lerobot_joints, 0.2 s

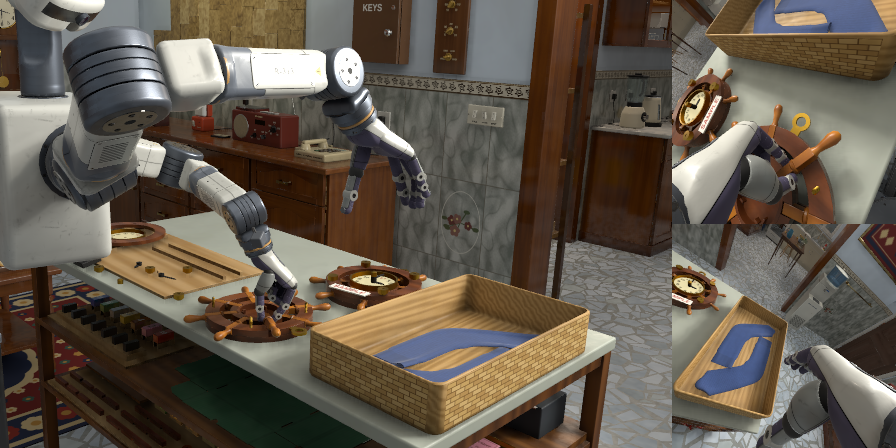R joints 27 119 -17 116 107 -54 18, 435 -449 354, 0 0 -100, 100 0 0, 96, tips 15 -12 123, 21 106 124, 4 106 125, -13 107 122, -28 104 102. L joints 74 10 -97 100 52 -76 77, 443 -86 38, -27 6 -96, -91 30 27, 3, tips 16 -33 124, 16 -57 126, 6 -45 63, -10 -43 56, -22 -41 51. Torso joints 712. Base. Camera -231 -1323 599, 54 80 -25, 83 -55 3
{"right_j1.pos": 26.6, "right_j2.pos": 118.8, "right_j3.pos": -17.5, "right_j4.pos": 115.7, "right_j5.pos": 107.2, "right_j6.pos": -53.5, "right_j7.pos": 18.3, "right_grip.pos": 100, "right_thumb_x.pos": 14.9, "right_thumb_y.pos": -12.0, "right_thumb_z.pos": 123.1, "right_index_x.pos": 21.1, "right_index_y.pos": 105.6, "right_index_z.pos": 124.2, "right_middle_x.pos": 3.9, "right_middle_y.pos": 106.3, "right_middle_z.pos": 125.3, "right_ring_x.pos": -12.6, "right_ring_y.pos": 106.7, "right_ring_z.pos": 121.6, "right_little_x.pos": -28.1, "right_little_y.pos": 104.4, "right_little_z.pos": 102.2, "left_j1.pos": 73.9, "left_j2.pos": 10.4, "left_j3.pos": -96.9, "left_j4.pos": 99.8, "left_j5.pos": 52.2, "left_j6.pos": -76.4, "left_j7.pos": 77.5, "left_grip.pos": 4, "left_thumb_x.pos": 16.1, "left_thumb_y.pos": -32.7, "left_thumb_z.pos": 124.2, "left_index_x.pos": 15.9, "left_index_y.pos": -56.7, "left_index_z.pos": 125.7, "left_middle_x.pos": 6.3, "left_middle_y.pos": -45.5, "left_middle_z.pos": 62.7, "left_ring_x.pos": -9.9, "left_ring_y.pos": -42.9, "left_ring_z.pos": 55.5, "left_little_x.pos": -21.8, "left_little_y.pos": -41.5, "left_little_z.pos": 50.7, "t1.pos": 712.5, "forward.pos": 0.0, "left.pos": 0.0, "turn_left.pos": 0.0}

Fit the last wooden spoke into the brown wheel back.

{"right_j1.pos": 26.7, "right_j2.pos": 118.8, "right_j3.pos": -17.5, "right_j4.pos": 115.7, "right_j5.pos": 107.2, "right_j6.pos": -53.5, "right_j7.pos": 18.3, "right_grip.pos": 100, "right_thumb_x.pos": 14.9, "right_thumb_y.pos": -12.0, "right_thumb_z.pos": 123.1, "right_index_x.pos": 21.1, "right_index_y.pos": 105.6, "right_index_z.pos": 124.3, "right_middle_x.pos": 3.9, "right_middle_y.pos": 106.3, "right_middle_z.pos": 125.3, "right_ring_x.pos": -12.6, "right_ring_y.pos": 106.7, "right_ring_z.pos": 121.6, "right_little_x.pos": -28.1, "right_little_y.pos": 104.3, "right_little_z.pos": 102.2, "left_j1.pos": 73.5, "left_j2.pos": 10.8, "left_j3.pos": -97.6, "left_j4.pos": 101.1, "left_j5.pos": 48.7, "left_j6.pos": -75.9, "left_j7.pos": 79.2, "left_grip.pos": 0, "left_thumb_x.pos": 18.0, "left_thumb_y.pos": -44.7, "left_thumb_z.pos": 120.3, "left_index_x.pos": 17.8, "left_index_y.pos": -45.9, "left_index_z.pos": 122.0, "left_middle_x.pos": 6.2, "left_middle_y.pos": -45.5, "left_middle_z.pos": 62.5, "left_ring_x.pos": -10.0, "left_ring_y.pos": -43.1, "left_ring_z.pos": 55.2, "left_little_x.pos": -21.4, "left_little_y.pos": -41.5, "left_little_z.pos": 50.7, "t1.pos": 712.4, "forward.pos": 0.0, "left.pos": -0.1, "turn_left.pos": 0.0}
